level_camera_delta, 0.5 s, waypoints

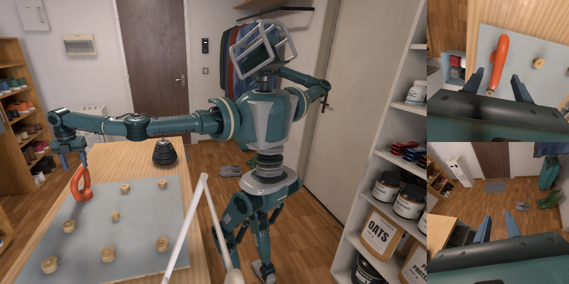R 264 258 1465, -44 57 70, 85 1 53, 30. L -568 458 767, 0 100 0, 98 0 20, 60. Base. Camera 632, 0 42 91, 100 1 0

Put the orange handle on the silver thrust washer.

R500500500 L500552500498499501500
